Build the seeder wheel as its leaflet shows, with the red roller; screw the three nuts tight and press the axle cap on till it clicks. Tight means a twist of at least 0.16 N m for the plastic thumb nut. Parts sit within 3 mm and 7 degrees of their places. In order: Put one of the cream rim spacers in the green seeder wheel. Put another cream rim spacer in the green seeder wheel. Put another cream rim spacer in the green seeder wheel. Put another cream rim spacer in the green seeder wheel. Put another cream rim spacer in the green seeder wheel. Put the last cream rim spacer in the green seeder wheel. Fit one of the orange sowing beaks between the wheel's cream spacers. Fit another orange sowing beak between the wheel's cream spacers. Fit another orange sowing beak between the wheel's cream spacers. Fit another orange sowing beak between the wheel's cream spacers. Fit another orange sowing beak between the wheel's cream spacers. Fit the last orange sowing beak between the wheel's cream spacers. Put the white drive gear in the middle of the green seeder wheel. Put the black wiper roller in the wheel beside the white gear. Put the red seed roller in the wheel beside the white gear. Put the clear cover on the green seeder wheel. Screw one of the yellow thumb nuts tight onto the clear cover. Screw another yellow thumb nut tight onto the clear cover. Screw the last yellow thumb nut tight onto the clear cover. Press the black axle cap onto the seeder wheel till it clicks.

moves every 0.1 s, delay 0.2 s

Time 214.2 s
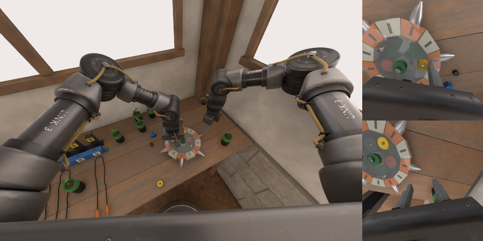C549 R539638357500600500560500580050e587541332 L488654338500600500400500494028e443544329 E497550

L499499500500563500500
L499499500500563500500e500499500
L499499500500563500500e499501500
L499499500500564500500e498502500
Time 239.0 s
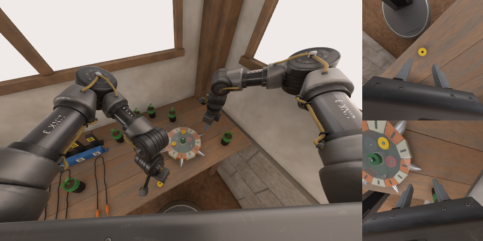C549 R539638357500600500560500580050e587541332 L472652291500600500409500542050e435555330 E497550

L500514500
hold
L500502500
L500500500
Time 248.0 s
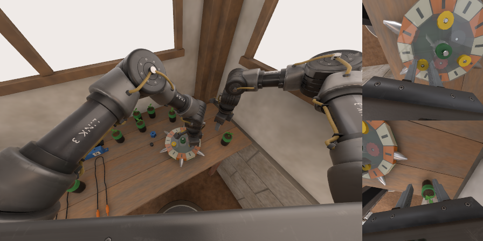C549 R554638358500600500560500580050e599541328 L514654336500600500498500600027e474537320 E497550

L499501500500555500500
L499501500500554500500
L499501500500552501500
L499501500500536500500
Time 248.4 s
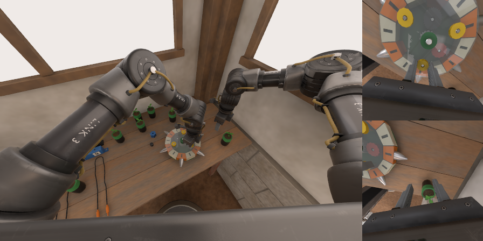C549 R554638358500600500560500580050e599541328 L514654336500600500567500575027e474537320 E497550

L499501500500516500500
hold
hold
L499501500500490500510e488515507
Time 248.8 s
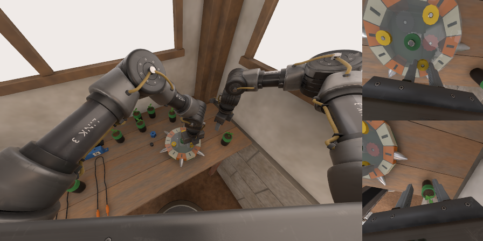C549 R554638358500600500560500580050e599541328 L514654336500600500594500533027e473537320 E497550

L499501501500478500509e478524512
L500501501500460500500e471540515
L499500501500446500500e474541511
L498500499499438500500
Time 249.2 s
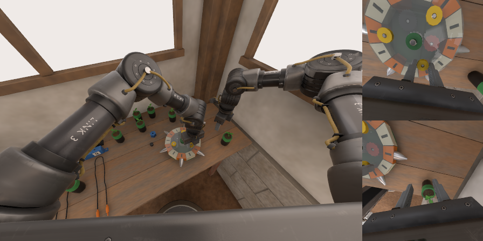C549 R554638358500600500560500580050e599541328 L513654336500600500590500544037e469542322 E497550

L499499500500437500500
L500500499500437501500
L501500500500437501500e497515500
L500500500500437500500
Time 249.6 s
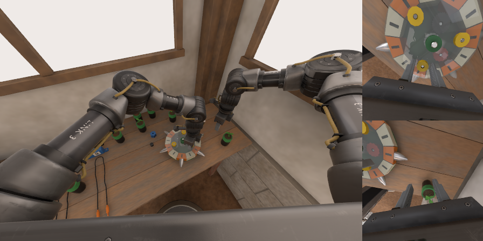C549 R554638358500600500560500580050e599541328 L513654336500600499533500594036e461555325 E497550

L500501500500437500500
L500500500500438500500
L500500499500437500500e499506500
L499500500500437500500e501498501
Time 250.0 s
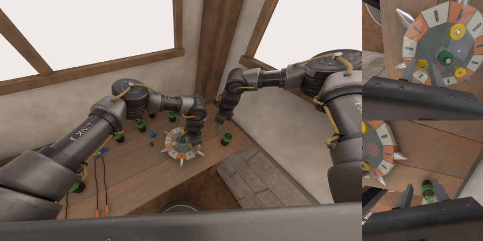C549 R554638358500600500560500580050e599541328 L513653336500600499459501591036e459560326 E497550

L500500500500437500500
L500500499500437500500e500500500
L500500499500437501500e501501499
L500499501500437501500e503495500
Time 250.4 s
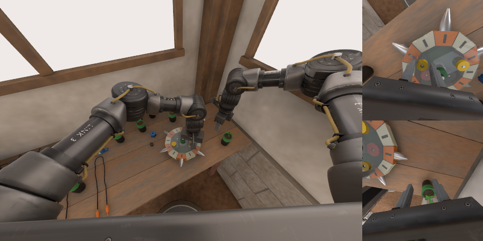C549 R554638358500600500560500580050e599541328 L513654336501600500402501518036e458563326 E497550

L500500500500437500500e500501500
L500500500500437500500e499498500
L499500499500437500500e500501500
L499500500500437500500e501501500
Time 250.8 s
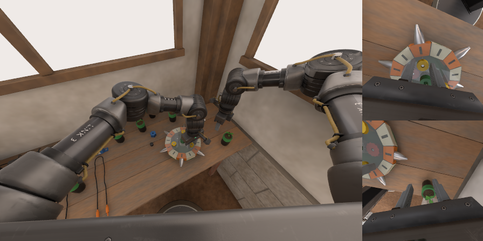C549 R554638358500600500560500580050e599541328 L514653336500600500422500437036e458562326 E497550

L500500500500438500500e501499500
L500500500500438500500e502499500
L500500499500437500500e501500500
L500499499500437500500e501499500
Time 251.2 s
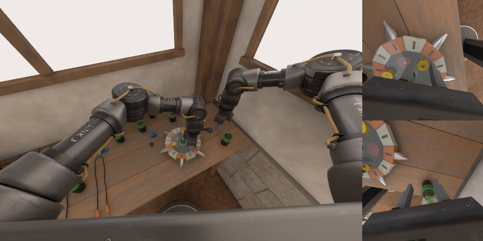C549 R554638358500600500560500580050e599541328 L513654336500600500497500400036e458562325 E497550

L500500500500441500500e499501499
L500500500500461500500
L499500500500483500500
hold
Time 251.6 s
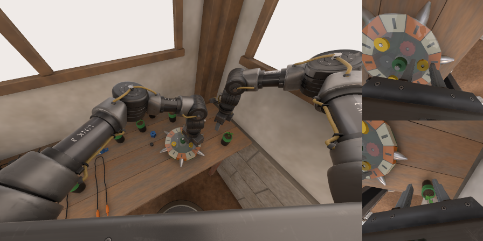C549 R554638358500600500560500580050e599541328 L513654336500600501572501431036e459562325 E497550

hold
L500500500
L500500500500505500464
L501499499500514500500
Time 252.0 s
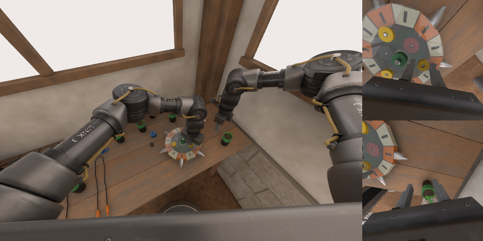C549 R554639358500600500560500580050e599541328 L513654336500600500582501443036e458563325 E497550

L501499499499530500500
L500499500499546500500e504486501
L500499500500558500500
L500499500500562500500
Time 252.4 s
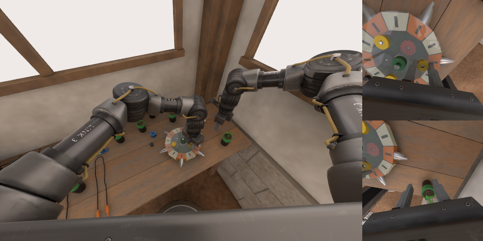C549 R554638358500600500560500580050e599541328 L513654336500600500564500423028e459562325 E497550

L500499500500562500500e506481499
L500499500500562500500
L500499500500563500500e506487499
L500499500500563500500e502494499
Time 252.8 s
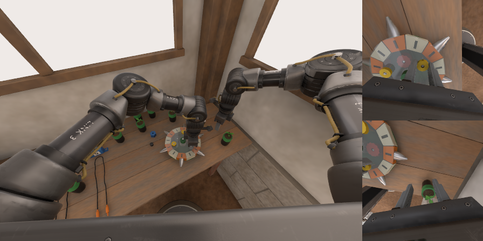C549 R554638358500600500560500580050e599541328 L514654336500600500486500401028e461555325 E497550

L500499500500563500500e502496500
L500499500500562500500e501499500
L500499500500563500500e501498500
L500499500500563500500e500501501
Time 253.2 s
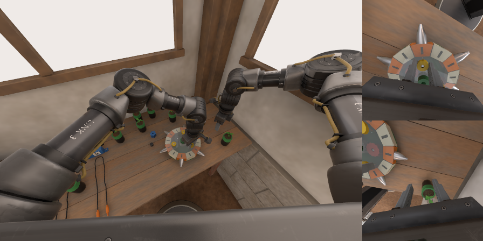C549 R554638358500600500560500580050e599541328 L514654336500600500416500446028e463552325 E497550

L500499500500563500500e500499500
L500499500500563500500e500501501
L500499500500554500500
L500499500500539500500e499501500
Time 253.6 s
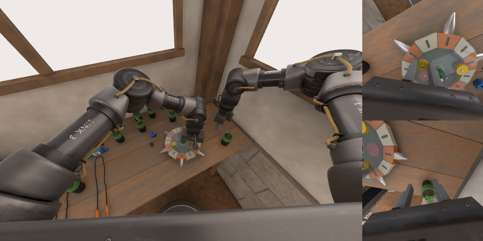C549 R554638358500600500560500580050e599541328 L514654336500600500404500528028e463551325 E497550

L500499500500527500500
L500499500500521500500e498502500
L500499500500520500500
L500499500500521500500
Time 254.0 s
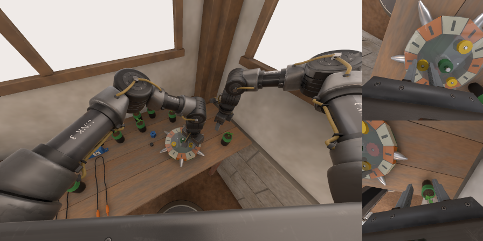C549 R554638358500600500560500580050e599541328 L514654336500600500431500572028e463552325 E497550

L500499500500529500500e501498500
L500499500500544500500e499501500
L500499500500556500500e500500500
L500499500500562500500e501499500
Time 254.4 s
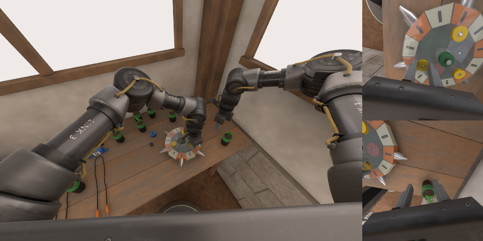C549 R554638358500600500560500580050e599541328 L514654336500600500460500592028e463551325 E497550

L500499500500563500500e500500500
L500499500500563500500e499501499
L500499500500562500500e501499500
L500499500500562500500
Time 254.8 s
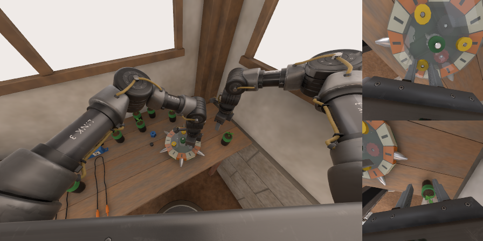C549 R554637358500600500560500580050e599540328 L514654336500600500541500591028e463551325 E497550

L500499500500550500500
L500499500500527500500
hold
L500498500500501500500
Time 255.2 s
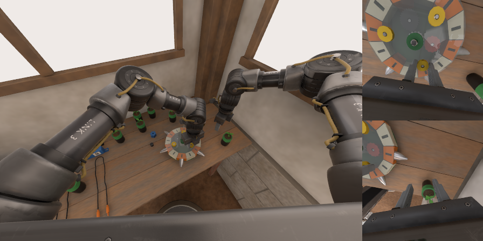C549 R554639358500600500560500580050e599541328 L514655336500600500592500539028e464550325 E497550

hold
L500498500500499500510
L500498500500490500508
L499497500500479500500
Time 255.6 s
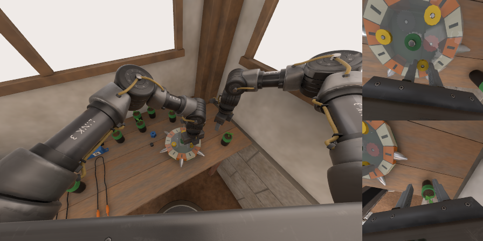C549 R554639358500600500560500580050e599541328 L514655336500600500593500537028e465549324 E497550

L499499499500461500500
L499500500500446500500
L499501500500437500500
L500501500500435500500
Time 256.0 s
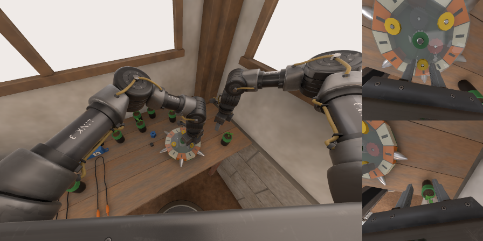C549 R554638358500600500560500580050e599541328 L513654336500600500573500568036e463551325 E497550

L500500499500434500500
L500500499500435501500
L499500499500435501500
L500500500500435500500e498509500
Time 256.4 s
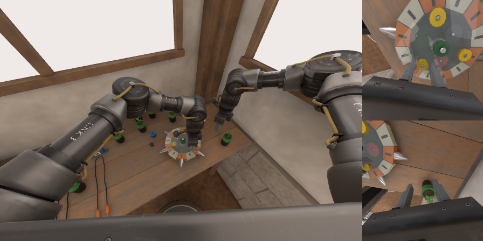C549 R554639358500600500560500580050e599541328 L513654336500600500493500600036e460558326 E497550

L500500500501435500500e498500500
L500500500500436500500
L500500499500435500500e500500500
L500500500500435500500e500498500
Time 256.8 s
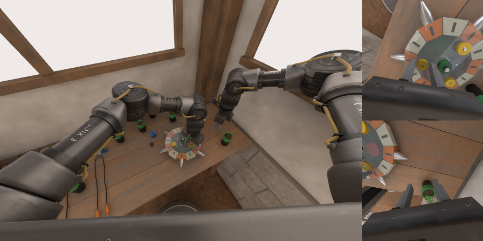C549 R554638358500600500560500580050e599541328 L513654336500600500425500567036e459562325 E497550

L500499501500435500500e502498501
L500500499500435500500e499500500
L499500499500435500500e501500501
L500499500500435500500e500500500
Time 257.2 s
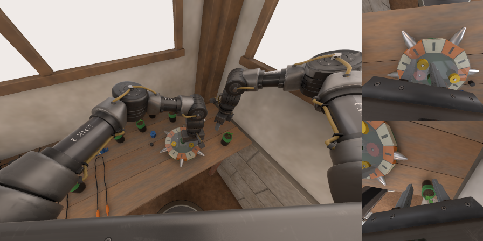C549 R554638358500600500560500580050e599541328 L513653336500600500404500473036e459562326 E497550

L500500500500435500500e502499500
L500500500500435500500e501500500
L500500499500435500500e500501500
L500500500500435500500e501500500
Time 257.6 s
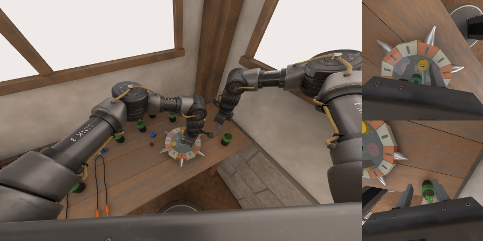C549 R554638358500600500560500580050e599541328 L514654336500600500460500408036e458562326 E497550

L499500500500435500500e500500500
L500500500500435500500e498501499
L500499500500434500500
L500500500500439500500e498507499
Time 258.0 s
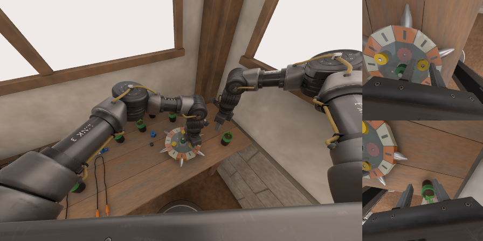C549 R554638358500600500560500580050e599541328 L513653336500600500546500411036e459562325 E497550

L499500500500460500500
L500500500500483500500
hold
hold
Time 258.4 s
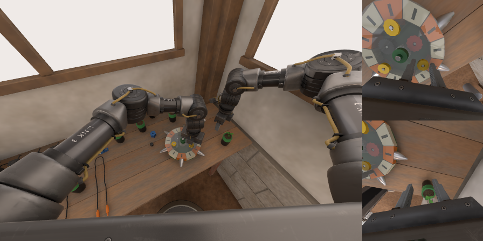C549 R554638358500600500560500580050e599541328 L513653336500600500592500460036e458564325 E497550

hold
L499500500500510499464
L499501500500522499500
L499501500500540500500e502488501
